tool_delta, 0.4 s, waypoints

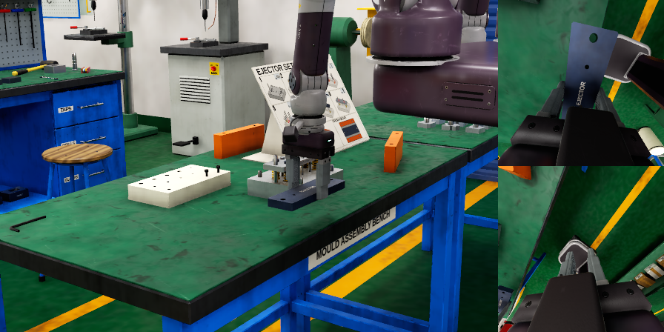R 502 308 1661, -1 100 0, 100 1 9, 26. L 111 405 1391, -1 100 0, 79 0 -61, 58. Base. Camera 487, 0 25 97, 100 2 0

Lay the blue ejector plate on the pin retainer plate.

R500499500500500500500 L626551434499501497490 B500500500
